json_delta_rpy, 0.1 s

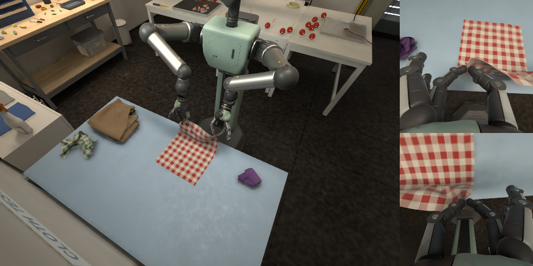R 521 -73 941, 13 -1 -99, -1 -100 1, 0, tips 0 -11 145, 23 80 144, 0 6 148, -23 80 144. L 519 158 940, 71 0 -71, -1 -100 -1, 0, tips 0 12 145, 23 -80 144, 0 -6 148, -23 -80 144. Base. Camera 1146 393 1824, -53 -29 -80, -48 87 0

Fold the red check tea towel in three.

{"right": {"position": {"x": 4.7, "y": 0.7, "z": -2.3}, "rotation": {"roll": 0.1, "pitch": 0.9, "yaw": 0.0}}, "left": {"position": {"x": 5.8, "y": 1.1, "z": -2.6}, "rotation": {"roll": -0.1, "pitch": 1.5, "yaw": 0.0}}}
